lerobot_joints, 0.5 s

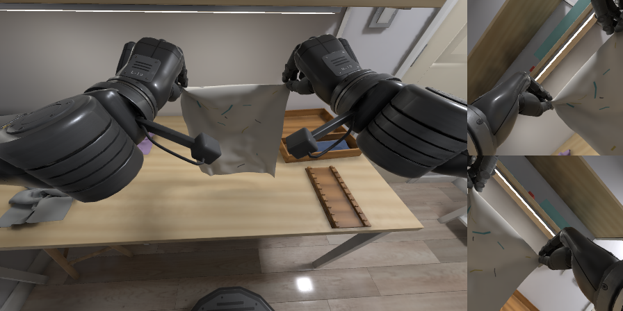R joints 108 55 -69 140 27 -77 63, 498 -135 368, 82 3 -57, 54 30 79, 0, tips 15 40 125, 21 53 126, 4 49 127, -12 47 122, -28 49 110. L joints 107 37 -69 138 21 -96 65, 490 86 365, 82 3 -57, -56 25 -79, 0, tips 14 -38 125, 23 -50 126, 3 -50 126, -12 -47 122, -28 -49 109. Torso joints 176. Base. Head -3 36. Camera 166 -2 498, 69 -4 -72, -5 -100 1
{"right_j1.pos": 107.9, "right_j2.pos": 55.0, "right_j3.pos": -69.1, "right_j4.pos": 140.0, "right_j5.pos": 26.5, "right_j6.pos": -77.0, "right_j7.pos": 63.1, "right_grip.pos": 0, "right_thumb_x.pos": 14.8, "right_thumb_y.pos": 39.8, "right_thumb_z.pos": 125.5, "right_index_x.pos": 20.8, "right_index_y.pos": 52.8, "right_index_z.pos": 126.3, "right_middle_x.pos": 4.3, "right_middle_y.pos": 49.0, "right_middle_z.pos": 126.6, "right_ring_x.pos": -12.5, "right_ring_y.pos": 46.7, "right_ring_z.pos": 121.9, "right_little_x.pos": -27.9, "right_little_y.pos": 48.7, "right_little_z.pos": 109.6, "left_j1.pos": 107.2, "left_j2.pos": 37.5, "left_j3.pos": -69.0, "left_j4.pos": 138.1, "left_j5.pos": 20.9, "left_j6.pos": -96.4, "left_j7.pos": 64.8, "left_grip.pos": 0, "left_thumb_x.pos": 14.1, "left_thumb_y.pos": -37.9, "left_thumb_z.pos": 125.0, "left_index_x.pos": 22.6, "left_index_y.pos": -50.2, "left_index_z.pos": 125.7, "left_middle_x.pos": 3.5, "left_middle_y.pos": -49.8, "left_middle_z.pos": 125.6, "left_ring_x.pos": -12.3, "left_ring_y.pos": -46.8, "left_ring_z.pos": 121.5, "left_little_x.pos": -28.1, "left_little_y.pos": -49.4, "left_little_z.pos": 108.8, "t1.pos": 176.1, "forward.pos": 0.0, "left.pos": 0.0, "turn_left.pos": 0.0, "pan.pos": -3.0, "tilt.pos": 36.1}

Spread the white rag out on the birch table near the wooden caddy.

{"right_j1.pos": 107.8, "right_j2.pos": 55.4, "right_j3.pos": -69.0, "right_j4.pos": 140.0, "right_j5.pos": 26.6, "right_j6.pos": -76.6, "right_j7.pos": 63.1, "right_grip.pos": 0, "right_thumb_x.pos": 16.0, "right_thumb_y.pos": 54.2, "right_thumb_z.pos": 121.0, "right_index_x.pos": 20.0, "right_index_y.pos": 44.6, "right_index_z.pos": 123.4, "right_middle_x.pos": 4.7, "right_middle_y.pos": 43.9, "right_middle_z.pos": 123.9, "right_ring_x.pos": -12.5, "right_ring_y.pos": 47.4, "right_ring_z.pos": 121.1, "right_little_x.pos": -27.8, "right_little_y.pos": 48.6, "right_little_z.pos": 109.7, "left_j1.pos": 107.3, "left_j2.pos": 37.2, "left_j3.pos": -69.1, "left_j4.pos": 137.9, "left_j5.pos": 20.8, "left_j6.pos": -96.6, "left_j7.pos": 64.7, "left_grip.pos": 0, "left_thumb_x.pos": 16.3, "left_thumb_y.pos": -51.6, "left_thumb_z.pos": 120.4, "left_index_x.pos": 20.7, "left_index_y.pos": -41.3, "left_index_z.pos": 122.3, "left_middle_x.pos": 3.8, "left_middle_y.pos": -48.1, "left_middle_z.pos": 124.9, "left_ring_x.pos": -12.3, "left_ring_y.pos": -46.8, "left_ring_z.pos": 121.5, "left_little_x.pos": -27.9, "left_little_y.pos": -49.3, "left_little_z.pos": 108.7, "t1.pos": 176.0, "forward.pos": 15.4, "left.pos": -82.1, "turn_left.pos": 0.0, "pan.pos": -3.0, "tilt.pos": 36.1}
